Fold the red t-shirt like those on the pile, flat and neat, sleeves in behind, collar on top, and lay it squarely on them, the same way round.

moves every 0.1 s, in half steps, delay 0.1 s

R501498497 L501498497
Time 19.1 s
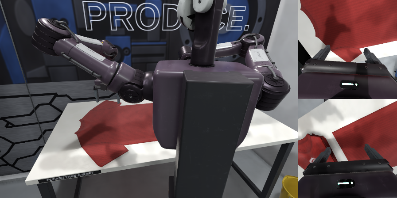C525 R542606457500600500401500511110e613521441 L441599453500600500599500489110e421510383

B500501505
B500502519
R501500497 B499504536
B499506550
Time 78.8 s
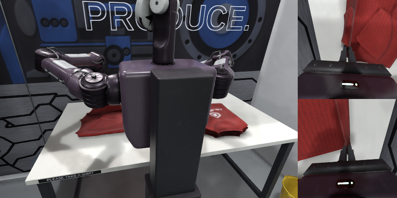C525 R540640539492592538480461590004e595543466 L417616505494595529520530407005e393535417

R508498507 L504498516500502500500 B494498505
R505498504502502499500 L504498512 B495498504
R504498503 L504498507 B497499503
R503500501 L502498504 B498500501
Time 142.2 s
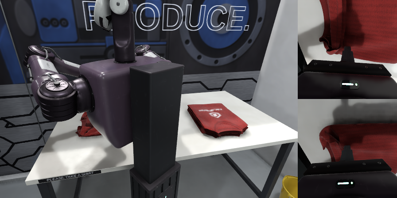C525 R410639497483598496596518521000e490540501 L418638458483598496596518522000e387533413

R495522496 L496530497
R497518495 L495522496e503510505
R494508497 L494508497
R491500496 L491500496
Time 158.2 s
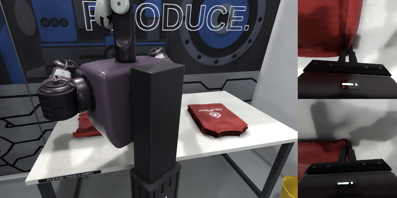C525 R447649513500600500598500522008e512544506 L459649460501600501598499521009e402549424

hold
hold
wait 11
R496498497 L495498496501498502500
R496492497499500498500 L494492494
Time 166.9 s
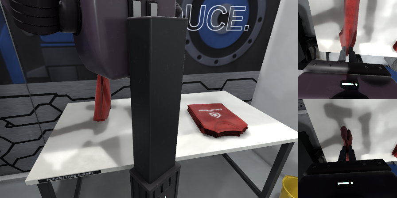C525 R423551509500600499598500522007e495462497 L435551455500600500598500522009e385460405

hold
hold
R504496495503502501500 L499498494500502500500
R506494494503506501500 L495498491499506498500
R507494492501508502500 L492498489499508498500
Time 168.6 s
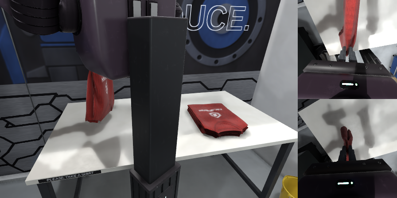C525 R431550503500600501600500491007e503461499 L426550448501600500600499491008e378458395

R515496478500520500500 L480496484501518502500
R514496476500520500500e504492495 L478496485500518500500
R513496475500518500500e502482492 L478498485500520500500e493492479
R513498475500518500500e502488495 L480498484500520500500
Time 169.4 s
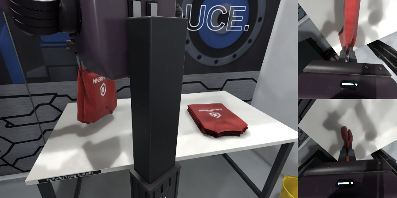C525 R437550494500600501593501463007e508459498 L417550442500600500593500463008e374456387

R510498472500518500500 L479496486500518500500
R510498472499518498500 L479496486500518500500
R510498472500516500500 L482498487500516500500
R507498471500516500500e496496497 L482498487501516502500
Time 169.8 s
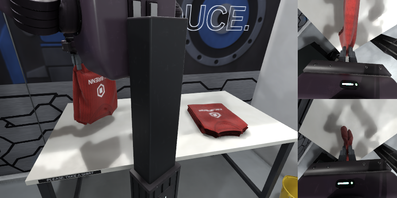C525 R439550488500600501587500451007e509460499 L412550440500600500587499451008e372455382

R505498472500516500500e492488493 L483498489501516502500
R505496472500514500500e492488493 L481498490500516500500
R505498472500514500500e493490495 L481498490500514500500
R504498473500514500500e491494496 L483498489500512500500
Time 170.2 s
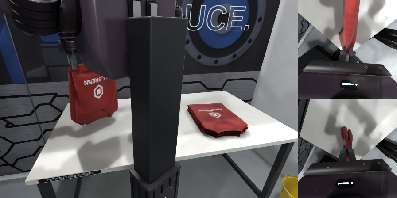C525 R440549483500600501581501441007e509458498 L407550438500600500580500441008e371455378

R505498475500512500500 L485498490500512500500
R504498478500512500500 L485498490500512500500
R504498478500512500500 L486498491500512500500
R502498478500510500500 L489498492500510500500
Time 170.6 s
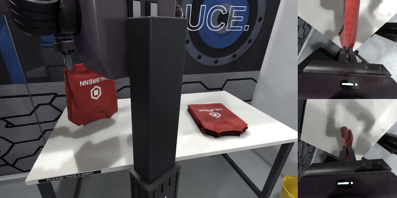C525 R440549477500600501574501433007e508457497 L404549436501600500575499434008e369455375

R503498480500508500500 L491498491501510502500
R502498483500508500500 L491498491501508502500
R502498483500508500500 L492498493500506500500
R501498486500506500500 L494498494498506501500
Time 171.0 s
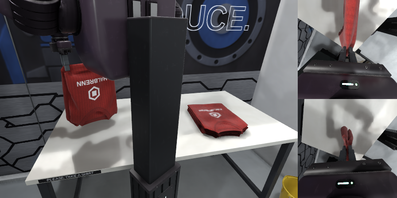C525 R440549473500600501570501428007e507457497 L401549435500600500570500428008e369455372

R501498490500504500500 L495498496498506501500
R502500495
R503500496
hold
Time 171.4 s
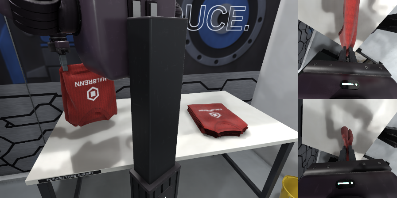C525 R440549471500600501567501426007e506457497 L399549434500600499567499426008e369455372

hold
hold
hold
L503498496
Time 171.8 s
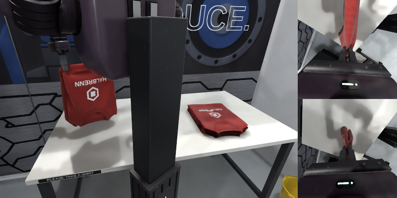C525 R440549471500600501567501426007e506457497 L400549435500600499567499426008e369455372

hold
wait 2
B499499500
B497497497
L504498498 B492492493
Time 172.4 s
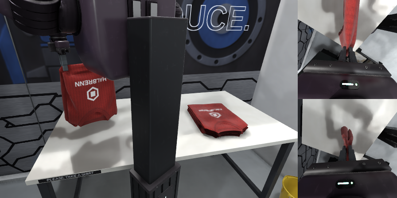C525 R440549471500600501567501426007e506457497 L400549434500600499567499426008e369455372

B487486489
B482481485
B477476481
B472472477
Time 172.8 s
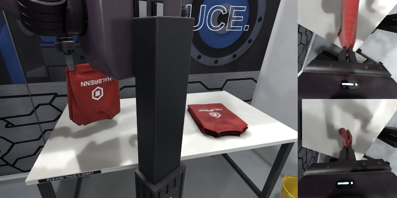C525 R450549472500600501565501424007e518457496 L408549437501600499565499424008e376455375

B468467474
B465464471
B461461468
B458458465
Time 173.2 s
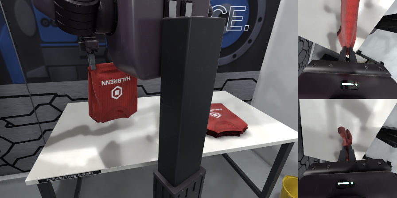C525 R478549474500600501559501419007e546457492 L433549442500600499559499419008e396455382

B456455464
B453453462
B451452460
B450451459
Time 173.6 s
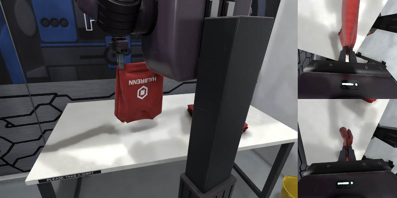C525 R516550472500600501549501413007e586457483 L468549445500600499549499413008e424455390

B450450459
B450450459
B450451460
B451452460
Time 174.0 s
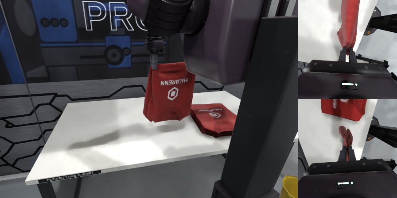C525 R559549465500600501538501407007e629457467 L508549444500600499538499407008e457455396

B453453461
B455455463
B458457466
B461461468
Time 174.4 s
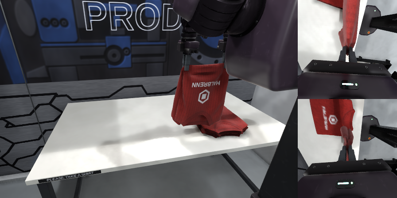C525 R598549454500600501527501404007e668457447 L545549439500600499527499404008e489455397

B465464471
B468468474
B473472477
B477477480
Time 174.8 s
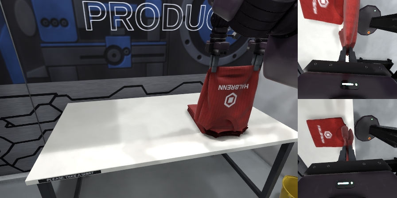C525 R627549442500600501518501402007e696457429 L573549432499600499518499402008e513455395

B482481485
B486486489
B492491493
B497496497
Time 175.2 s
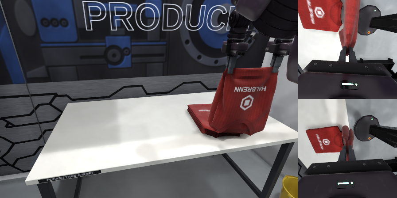C525 R642549434500600501513501401007e710457418 L588549427499600499513499401008e526455393

hold
hold
hold
hold
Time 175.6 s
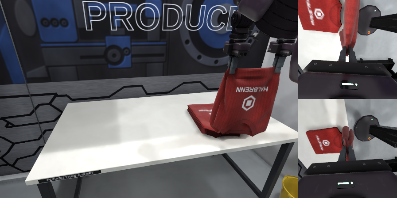C525 R643550434500600501512501401007e711457417 L588549427500600499512499401008e527455393

hold
hold
hold
hold
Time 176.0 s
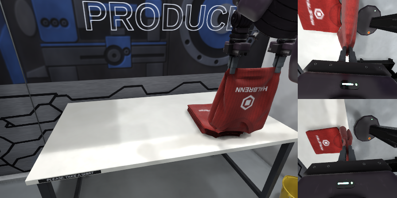C525 R643549433500600501512501401007e712457417 L589549426500600499512499401008e527455393

hold
hold
hold
hold
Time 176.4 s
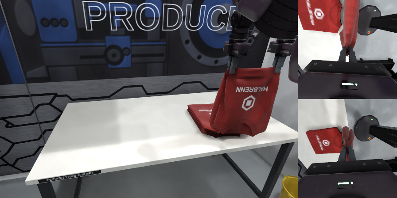C525 R643549434500600501512501401007e712457417 L588549427500600499512499401008e527455393

hold
hold
hold
hold
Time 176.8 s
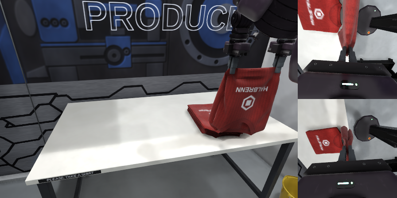C525 R643549433500600501512501401007e712457417 L589549427500600499512499401008e527455393

hold
hold
hold
hold
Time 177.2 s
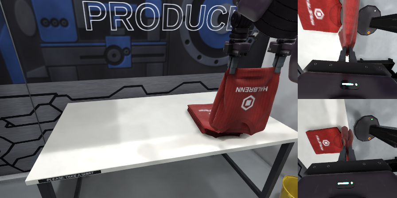C525 R643549434500600501512501401007e712457417 L589549427500600499512499401008e527455393

hold
hold
hold
hold
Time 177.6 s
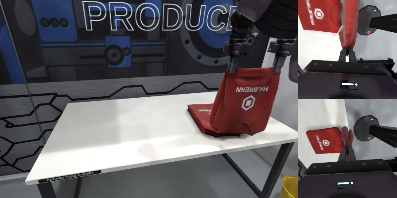C525 R643549433500600501512501401007e712457417 L589549427500600499512499401008e527455393

hold
hold
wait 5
R502502495 L502504495
R503506494498500501500 L502508492502500499500
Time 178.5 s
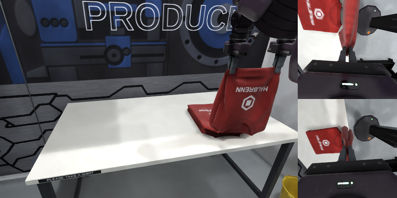C525 R643549433500600501512501401007e712457417 L589549427500600499512499401008e527455393

R503510494 L502510492
R503512494 L504512491
R505514493 L504514491
R505516493 L503516494
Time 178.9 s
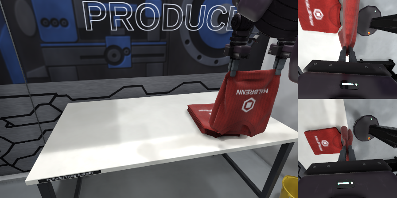C525 R644552433500600500512500401007e712458417 L589552425500600500512500401008e527456394

R503518494500498500500 L503518494
R503518494 L503518494500498500500
R504518495 L503518494
R504520495 L503520494
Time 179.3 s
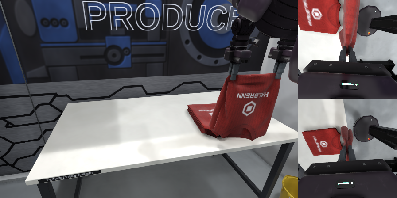C525 R645556432500600500513500401007e713461418 L590556425500600500513500401008e527458396

R503520496 L503520496
R504520498 L503520496
R502522499 L504522498
R502522499 L502522499
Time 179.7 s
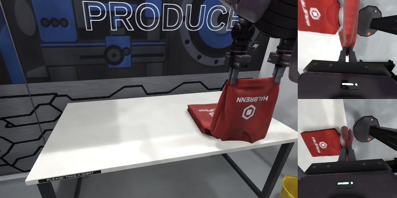C525 R645561432500600500514500401007e713463419 L591561424500600500514500401008e528461398

R501522506 L500522504
R499522512 L498522513e511508512
R498522517498500501500 L496522518498500501500
R497520520497500499500 L497520520497500499500
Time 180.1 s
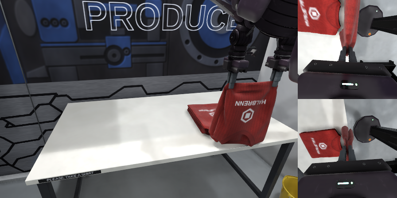C525 R645567434500600500514500401007e711466421 L591567427500600499514499401008e530463400

R496516522497500499500e482504510 L495518521
R495512521 L496512522497500499500
R496510522497500499500 L496510522
R497510524 L496508522497502499500
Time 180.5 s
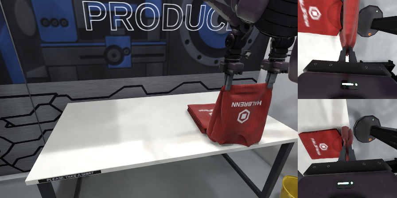C525 R644571439500600497514497401007e709467423 L590571432501600497514497401008e531466403

R496508527497500499500 L495508525497502499500
R496506527496500500500 L496508527497500499500
R496506527496500500500 L497508529496500500500
R496508527497500499500 L496506530496500500500
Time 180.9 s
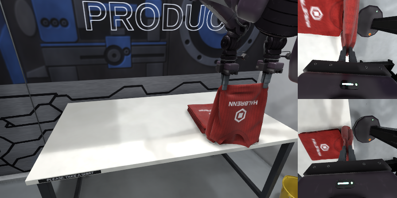C525 R643573446501600494514494401007e705469425 L589573438501600494513494401008e533468405

R496508527497500499500 L496508527
R495508525496500500500 L495508525497500499500
R496508527 L495508525e523504513
R496508527497502499500 L495508525497500499500
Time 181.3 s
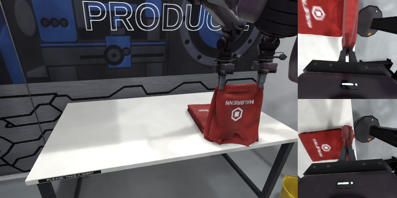C525 R642575452501600491514491401007e701471427 L588575445501600491513491401008e537470407

R498508526497502499500 L496508527496500500500
R497508524496500500500 L496508527496500500500
R497510524 L495508525
R497508524497500499500e465504507 L496508522497500499500
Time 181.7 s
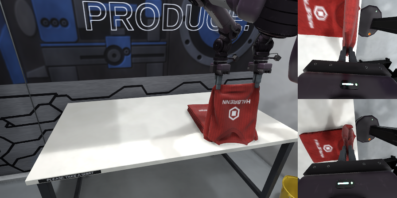C525 R642577459501599488514488402007e697473428 L587577452502599488514488402008e541471410

R496508522497500499500e464508508 L496510522497500499500
R494508523497500499500 L496508522497500499500
R498510522497500499500 L496508522497500499500
R498510522497500499500 L495510521
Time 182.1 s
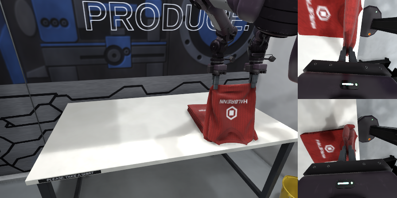C525 R641580465502599485514485402007e691475430 L587579457502599486514485402008e545474412

R498510522497500499500 L497510520498502501500e525526513
R497510520 L497508520497500499500e525530513
R499508519497500499500 L497510520497500499500e530528513
R498508517 L496510518497500499500
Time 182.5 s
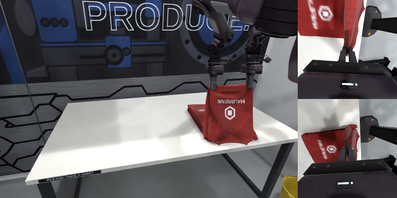C525 R640582470502599483514483402007e685478431 L586582463503599483513483402008e549478415

R498508517e471528505 L497510515
R499508514498500501500e472528504 L499506514498500501500
R500508513e470526503 L499506514
R500508513499500498500 L498508513498500501500e533528510
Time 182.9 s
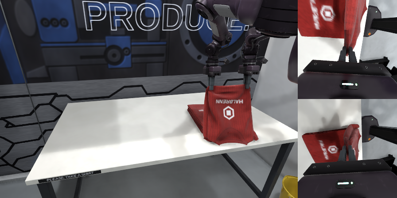C525 R640584474502598481514481403007e680482432 L585584467503598481513481403008e554481416

R499508510 L497508511e529532507
R498508508497500499500 L497508506497500499500e529530507
R498504508 L498504508
R499504507 L498504505
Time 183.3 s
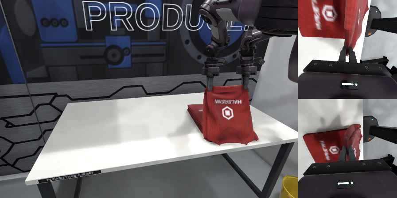C525 R639587478503598480514479403007e675486432 L585586470503598480513480403008e559486418

R501502506 L498502505
R501502502 L501502502
hold
R502500495
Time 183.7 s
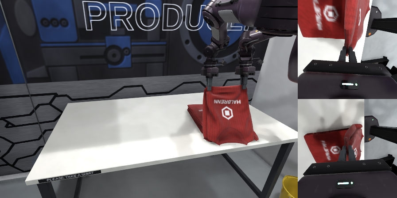C525 R639587480503598480514479403007e671488432 L585587472503598480513480403008e562488418

L498498496
hold
hold
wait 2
R503498494 L500498491
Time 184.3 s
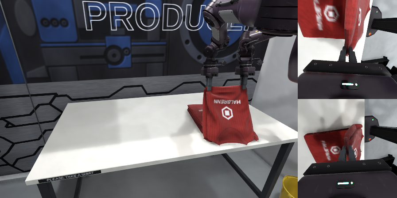C525 R639587480503598480514480403007e671488432 L585587473503598480513480403008e562488418

R505498493 L497500490
R505498493
L499498494
hold
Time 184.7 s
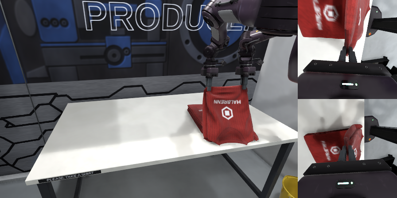C525 R639587479503598480514480403007e672488432 L584588472503598480513480403008e561488418

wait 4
R502498492
L501498493
R502498492 L500498491 B502500500
R503498489 L499498489 B503500500
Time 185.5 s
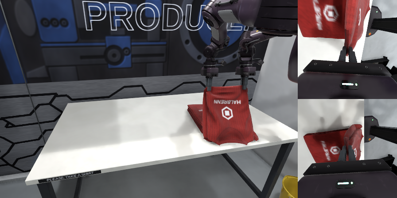C525 R639588479503598480514480403007e673488432 L584588472503598480513480403008e561488418

R503500489 L501500488497500499500 B503500500
R503500489 L501500488 B504500500
R502498487 L501498486 B505500500
R503498485 L500498484 B505500500
